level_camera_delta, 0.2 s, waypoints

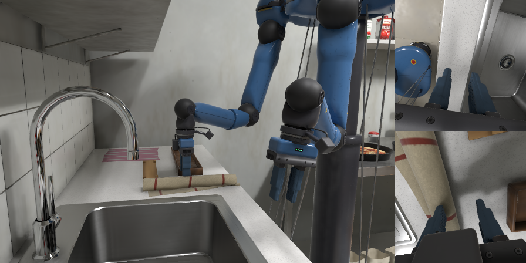R -43 318 1034, 0 100 0, -17 0 99, 51. L 192 248 625, -17 98 -5, -97 -18 -17, 30. Base. Camera 370, 0 17 99, 100 0 0

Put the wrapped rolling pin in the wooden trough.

R504505476501500500501 L500500499500500500500 B500500500
